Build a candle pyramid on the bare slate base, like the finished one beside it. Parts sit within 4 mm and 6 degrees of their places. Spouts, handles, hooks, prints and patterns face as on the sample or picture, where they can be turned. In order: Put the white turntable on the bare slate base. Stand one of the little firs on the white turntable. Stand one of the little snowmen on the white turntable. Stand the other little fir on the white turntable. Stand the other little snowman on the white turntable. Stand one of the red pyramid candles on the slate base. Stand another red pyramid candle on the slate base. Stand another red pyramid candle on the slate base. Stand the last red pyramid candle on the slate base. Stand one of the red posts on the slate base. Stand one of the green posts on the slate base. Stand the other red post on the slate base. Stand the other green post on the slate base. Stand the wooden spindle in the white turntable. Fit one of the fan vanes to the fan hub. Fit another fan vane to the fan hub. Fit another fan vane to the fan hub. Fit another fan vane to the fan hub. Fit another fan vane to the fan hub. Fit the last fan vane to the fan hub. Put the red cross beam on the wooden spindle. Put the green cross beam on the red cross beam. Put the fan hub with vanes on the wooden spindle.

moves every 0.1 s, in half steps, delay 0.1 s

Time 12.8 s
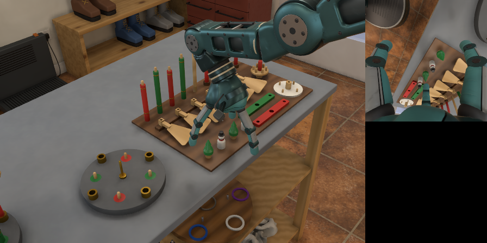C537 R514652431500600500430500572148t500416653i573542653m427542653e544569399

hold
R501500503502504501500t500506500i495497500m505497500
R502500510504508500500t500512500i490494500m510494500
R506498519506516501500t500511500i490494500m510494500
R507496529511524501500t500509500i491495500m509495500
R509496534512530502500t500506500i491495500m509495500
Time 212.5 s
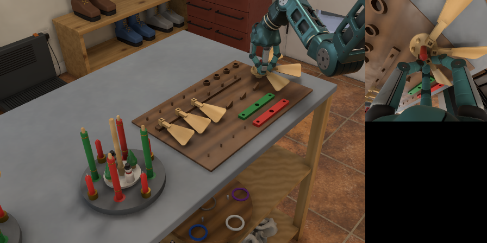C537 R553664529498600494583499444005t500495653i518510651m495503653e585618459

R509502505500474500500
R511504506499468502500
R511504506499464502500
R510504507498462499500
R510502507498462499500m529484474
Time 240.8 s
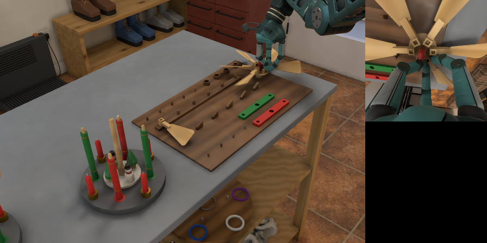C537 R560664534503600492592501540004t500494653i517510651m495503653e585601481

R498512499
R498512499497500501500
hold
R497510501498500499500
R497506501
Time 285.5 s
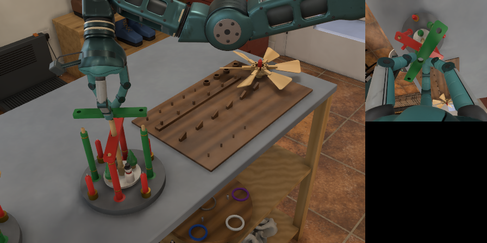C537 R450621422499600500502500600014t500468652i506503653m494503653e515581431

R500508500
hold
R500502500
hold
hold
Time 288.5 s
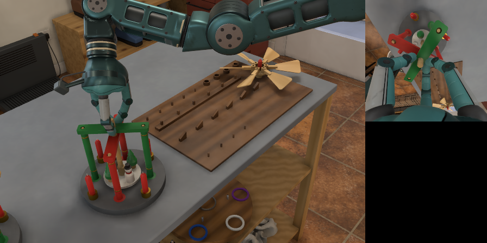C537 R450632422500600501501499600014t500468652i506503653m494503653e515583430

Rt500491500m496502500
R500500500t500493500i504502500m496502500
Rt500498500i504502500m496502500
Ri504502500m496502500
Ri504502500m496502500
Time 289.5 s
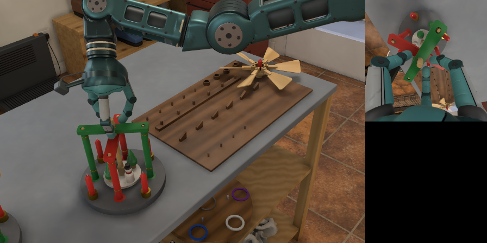C537 R450632422500600501500499600036t500457652i516509653m484509653e515582430

R502498501t500502500i502501500m498501500
R502488501t500508500
R501480498t500511500
R499484488t500511500
R500494475t500511500
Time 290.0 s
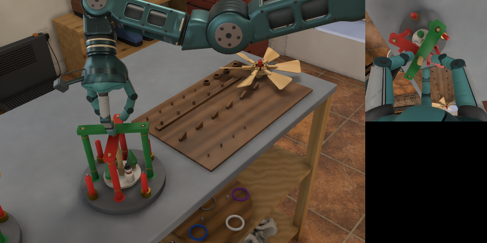C537 R451630422500600501500499600038t500462652i519511653m481511653e515582430

R500500470t500503500i499500499m501499499
R500504470498498499500t500502499i495497497m506497497
R500510482t500501500i501500500m499500500
R501514494t500504501
R502516501t500503501
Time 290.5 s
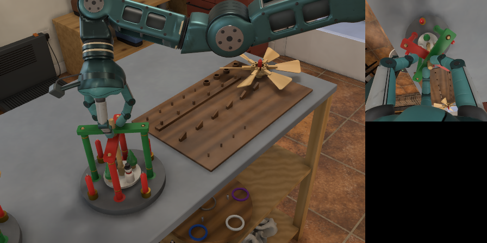C537 R450630415500600500499500600026t500473652i516509651m484509651e515582427

R504522502499500497500t500504500
R504528502t500504498i496498499m503498499
R504532502500500496500t500508496i490494496m508495496
R504532502t500508496i489494495m510494496
Ri492495498
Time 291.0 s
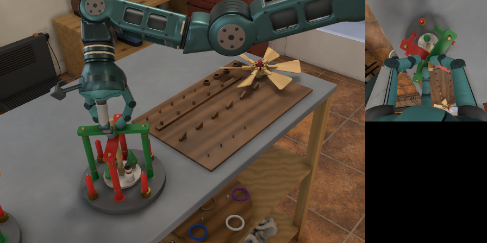C537 R450631415500600500499500600018t500479651i514508649m487508649e515582427

R502512501499500497500t500502500i494497499
R500502500500500500500t500499500m505497499
R500494500t500493504i508505504m492505504
R500484500i510506505m490506505
R500466500i511506504m490506504
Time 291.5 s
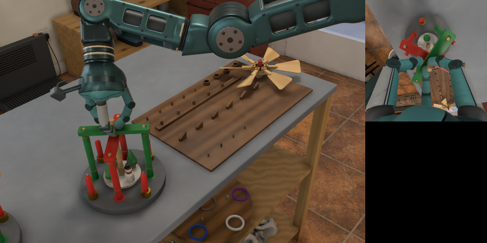C537 R450631415500600501499499600015t500483649i513507650m487508650e515583427

R500454500i504502502m496502502
R500468500i499500500m501500500
Ri498499499m502499499
hold
hold
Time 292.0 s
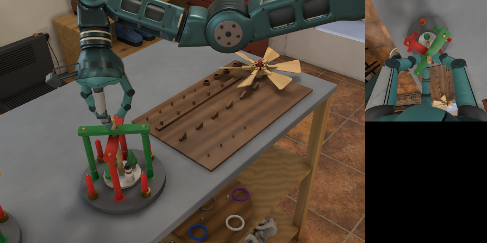C537 R450623415500600500499500600029t500478652i520512653m480512653e514580427

hold
R502498501
hold
hold
R503494506499504502500t500497500i502501500m498501500
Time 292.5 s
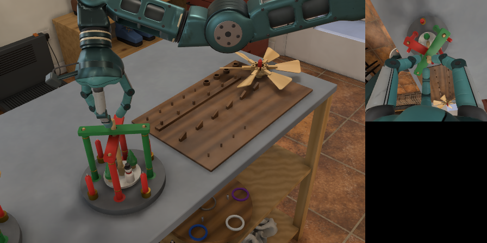C537 R450623415500600500499500600028t500478652i519511652m480511652e514580427

R510488512498510504500
R523490526499520506500t500498500
R534498538501528507500
R541504547499534506500
R542506549498536508500
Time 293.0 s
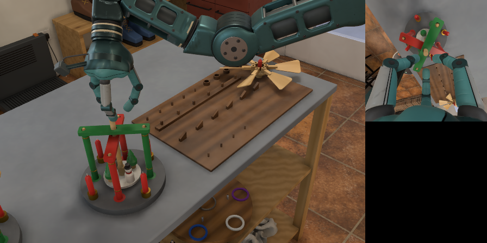C537 R454622420496600500512500599033t500475652i521512652m479512652e519591430

R543508552498536508500
R544508553499536506500
R544510553499536506500
R546512554499536506500
R547512556499536506500
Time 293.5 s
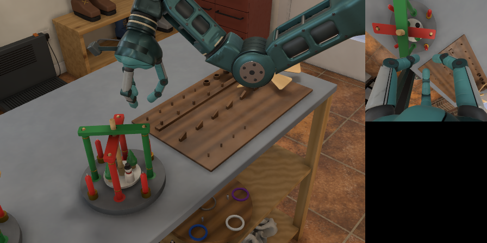C537 R466624434489599501545504589033t500475652i521512652m479512652e531608436

R549512557499536506500
R550514560499536506500
R551514561499536506500
R552514564499536506500
R556516566500536504500
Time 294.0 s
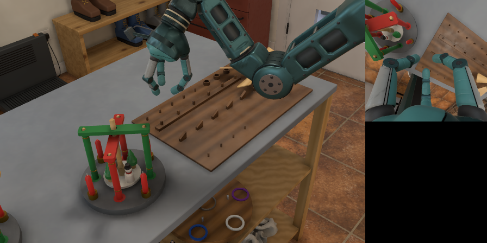C537 R479627450483598504571509569033t500475652i521512652m479512652e544619441

R557518568498536504500
R558518571498536504500
R562518576499536502500
R565520577500536500500
R566522580500534500500
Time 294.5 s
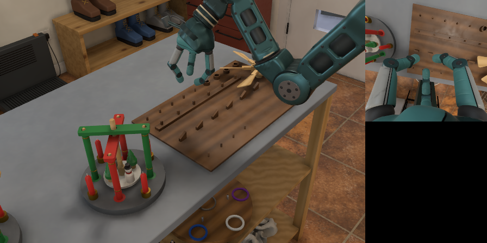C537 R495632469481598508590514541033t500475652i521512652m479512652e558626445

R566522580500532500500
R566520580501530498500
R566522580499526497500
R566522580497524496500
R566522580498522495500
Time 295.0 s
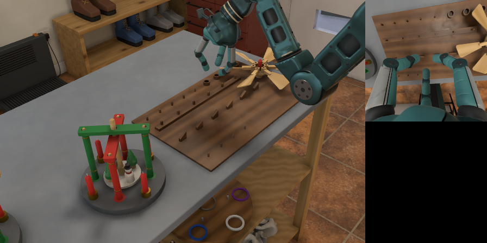C537 R512637488484598513598513516033t500475652i521512652m479512652e570630450

R565522582499518493500
R565522582497514494500
R565524582495510493500
R565524582493508492500
R565524582493504492500
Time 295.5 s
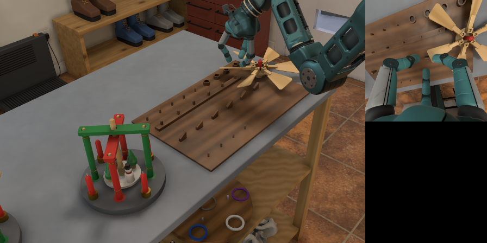C537 R532644513492599510600508498033t500475652i521512652m479512652e577628458

R565526579493500492500
R562530576490498493500
R557530568490496493500
R540530548494496495500
R522526527496496498500
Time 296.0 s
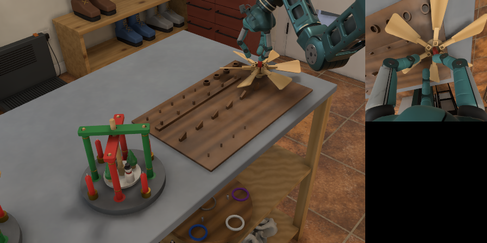C537 R549652533499600501600501497033t500475652i521512652m479512652e582619473

R508516511
hold
hold
hold
hold
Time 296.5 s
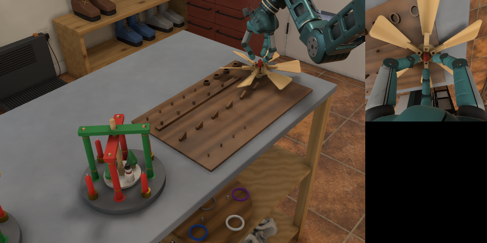C537 R552655537500600500600500499033t500475652i521512652m479512652e583617475

R500514500t500505500i496498500m504498500
R498526499
R498526499t500505500i496498500m504498500
R500518500t500505500i496497500m504497500
R500510500t500505500i496498500m504497500
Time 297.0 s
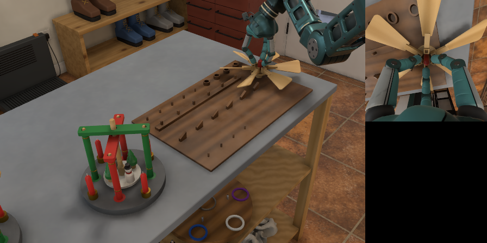C537 R552659536500600500600500499024t500480652i518510652m482510652e583618474

Rt500505500i496497500m504497500
Rt500505500i496497500m505497500
Rt500505500i496497500m505497500
Rt500505500i495497500m505497500
R500496500t500504498i494496497m506497497
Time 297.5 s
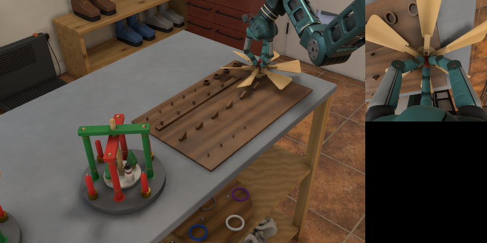C537 R552661537500600500600500499012t500487653i513508653m488507653e583619474

R500484500t500514492i482490488m518490488
R496470498t500522486i472484478m528484478
R484460483500502500500t500524484i470483475m530483475
R469458461500504500500m529483476
R450462440500504500500
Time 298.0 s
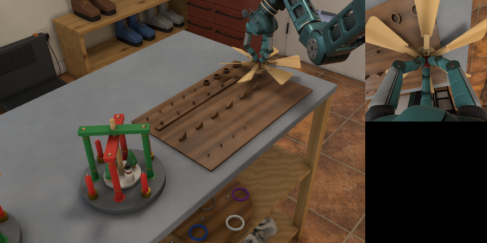C537 R551655535500600500600500498007t500489652i511507652m490506652e583618474

R437466426500504500500
R434468420
R434468420
R434468420500496500500
R434468420500494500500
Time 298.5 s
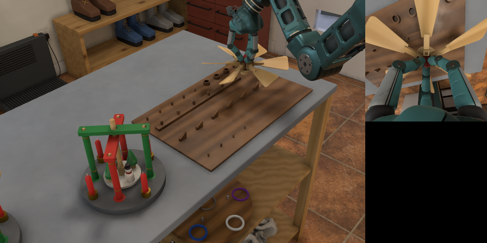C537 R535646516500600500600500496007t500489652i511507652m490506652e575624465

R433468422498494499500
R433468422498492499500
R433466422499488502500
R435468421499486502500
R434468420500486500500
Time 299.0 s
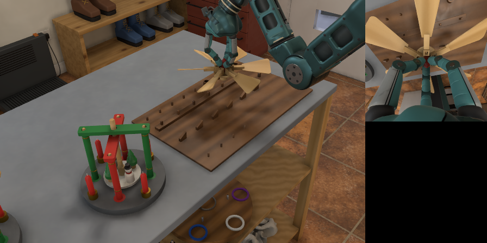C537 R518638497500600501600500502007t500489652i511507652m490506652e564624457

R433468422498484499500
R433468422498482499500
R433468422499482502500
R434468420499482502500
R435468421500480500500
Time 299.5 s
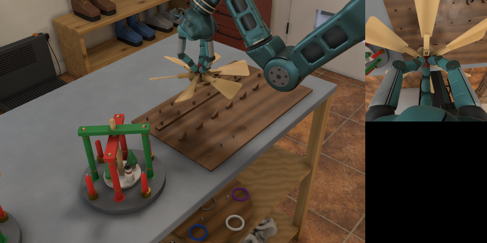C537 R498628473500600500598500518007t500489652i511507652m490506652e551620451

R435468421500478500500
R433470422499478502500
R431470421499478502500
R434470420500476500500
R434470420500474500500
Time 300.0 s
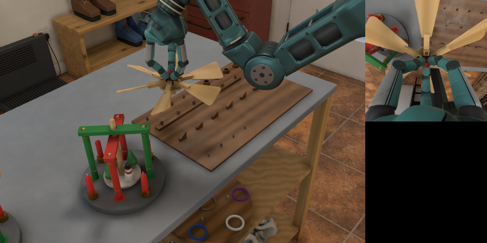C537 R480620452500600500593500537007t500489652i511507652m490506652e537612442

R434470420499474502500
R434472420499476502500
R434474420499474502500
R435476423499474502500
R440482430499476502500
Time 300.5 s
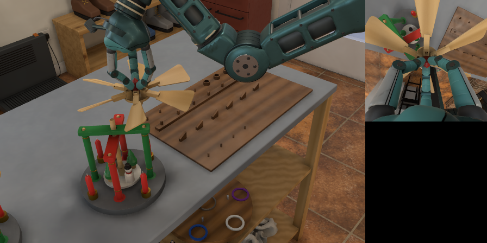C537 R462613430501600500581499559007t500489652i511507652m490506652e524599432

R456492447499482502500
R473500465499488502500
R488504485499494502500
R496504495
hold
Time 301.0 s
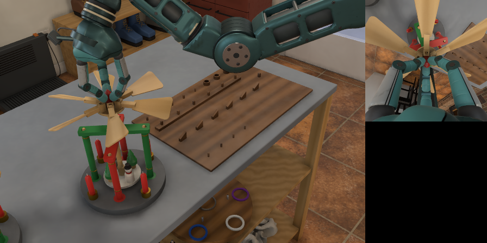C537 R451611418500600500572500570007t500489652i511507652m490506652e518590425

R501502503
hold
hold
hold
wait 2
R500500500501498498500
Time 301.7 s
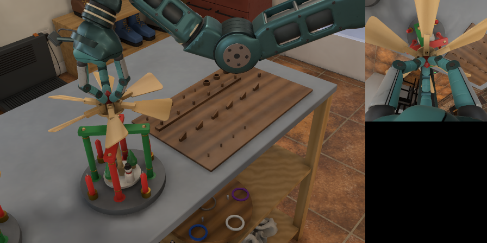C537 R451612418500600500571500570007t500489652i511507652m490506652e518591426

R497504496503498499500
R497506496503498499500
R498506499
R500504500
R502508501
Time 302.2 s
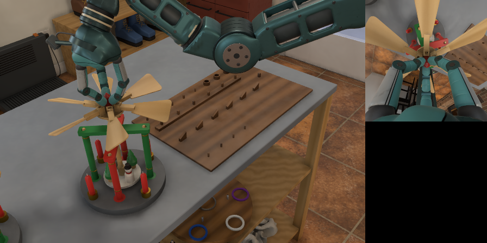C537 R450613417501600501570499571007t500489652i511507652m490506652e518590425

R502510501
R499510502
R499512502
R499514502t500522486m529485477
R499516502
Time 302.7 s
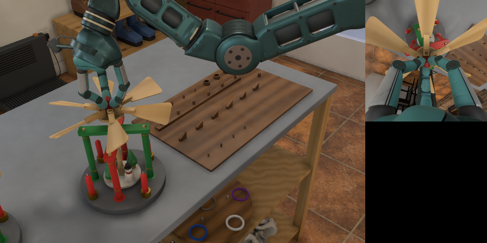C537 R450615418500600501571499571007t500489651i511506652m490506652e518592425

R499518502
R499518502m529485477
R501518503501500498500m529485477
R501518503m529485477
R502518501m529485477
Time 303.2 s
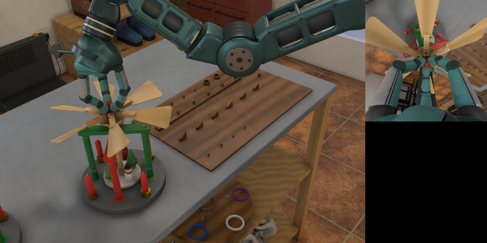C537 R450618418501600502570498571007t500489652i511506652m490506652e519593425

Rm529485477
Rm529485477
R497510501m529485477
R497504501m529485477
R499500502500500500500m529485477
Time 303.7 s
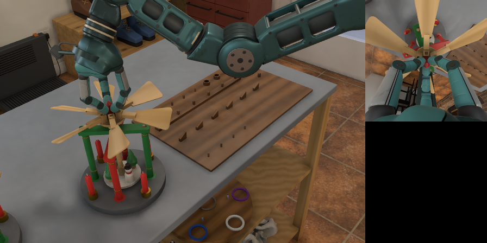C537 R450619418500600502570499571007t500489651i511506652m490506652e519593425

R500500500m529485477
Rm529485477
R501500498m529485477
Rm529485477
Rm529485477
Rm529485477
Rm529485477
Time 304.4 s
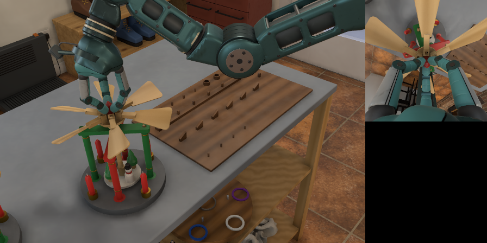C537 R450618418500600502571499571008t500489652i512507652m489506652e519593425

Rm529485477
Rt500519488i474485480m525487481
Rt500508496i488493493m511494494
Rt500499500i500500501m500500501
Rt500499500i501500500m499500500
Rt500499500i501501500m499501500
Rt500499499i501501499m499501499
Rt500496499i503502499m497502499
Rt500489500i508504499m492505499
Rt500488501i507504500m493504500
Rt500489501i505503501m494504501
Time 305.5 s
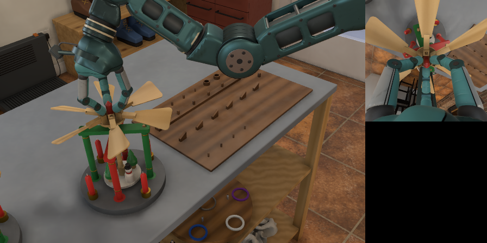C537 R450618418500600502570499571022t500480651i518510652m484509651e519593425

Rt500493501
R500488500m498501501
R499474502m498501501
R501458514500502500500t500503500m500500501
R507450531500506500500t500505500
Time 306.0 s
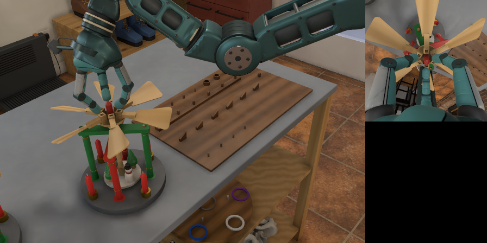C537 R450616418500600502570499571034t500472652i521512653m480512652e519592425

R509458559500512500500i499500500m501500500
R514476584500518500500
R515488601497520501500
R517496604497520501500
R517502604500520500500
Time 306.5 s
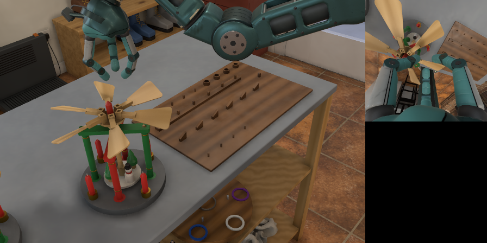C537 R453607438500600500580500560030t500477652i520512652m480512653e519589435

R517506601500520500500
R515508596500520500500
R514510589500518500500
R512514567500514500500
R507516542500510500500
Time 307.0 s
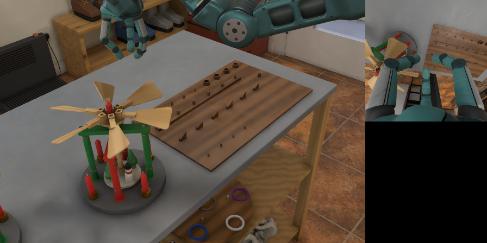C537 R458609464500600500589500545030t500477652i520512652m480512653e523589449

R503512520
hold
hold
hold
hold
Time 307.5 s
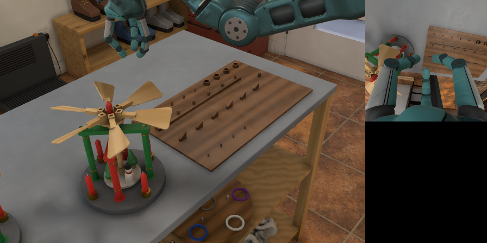C537 R458611467500600500591500542030t500477652i520512652m480512653e525589452

R498492487500498500500
R495486470500494500500
R492486442500488500500
R487492417500482500500
R484498401500480500500
R484500397500480500500
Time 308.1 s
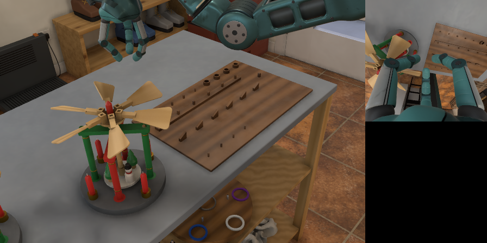C537 R457609456500600500587500550030t500477652i520512652m480512653e522589446

R484502397500478500500
R484506397500478500500
R484508401500480500500
R487512409500482500500
R490514434499486502500
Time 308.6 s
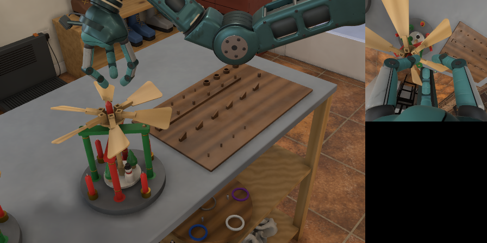C537 R452610428500600501575499566030t500477652i520512652m480512653e519590431

R494516461498490499500
R497510485498496499500
hold
hold
hold
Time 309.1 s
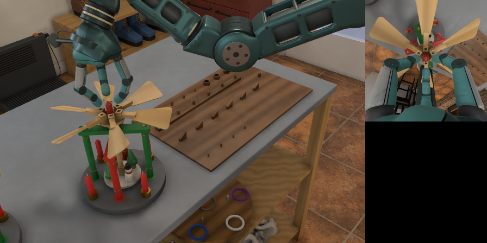C537 R450613418500600500570500571030t500477652i520512652m480512653e518590426

R501500498
hold
R500500500
hold
R500502500t500502500i498499500m503498500
R500514500t500505500i496497500m505497500
R501526498
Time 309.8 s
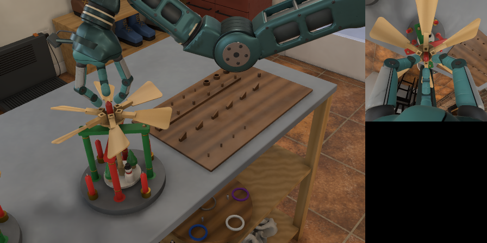C537 R450613418500600500570500571029t500477652i520511653m480511653e518591426

R501526498t500505500i495497500m505497500
R501518498t500505500i495497500m505497500
R500510500t500505500i495497500m505497500
Rt500505500i495497500m505497500
Rt500505500i495497500m505497500
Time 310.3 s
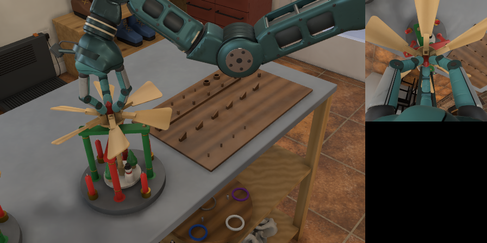C537 R450618418500600500570500571014t500484652i514508653m487508653e520593426

Rt500505498i493496496m508496496
Rt500514492i481489487m519489486
Rt500522485i471483476m529483475
R496500498502500501500t500524484i470483475m530483474
R496502495t500523485m529483476
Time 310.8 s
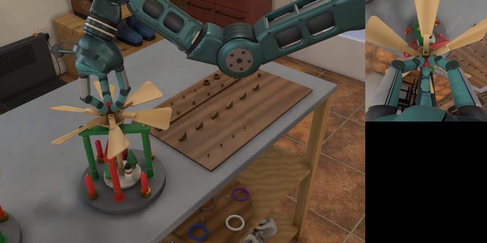C537 R450618418500600500570500571008t500488652i511506652m490506652e520594426

Ri471483476
R498500499t500522486
R499498502
R502496501
hold
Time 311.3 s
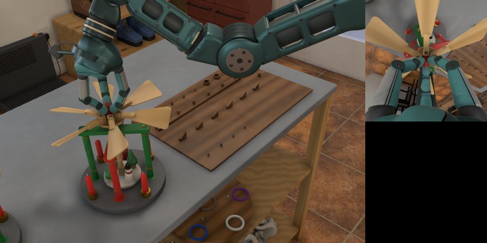C537 R450618417500600501570499571007t500488652i511506652m490506652e519593425

hold
hold
hold
hold
R502500501500502504500
R504502502499502506500
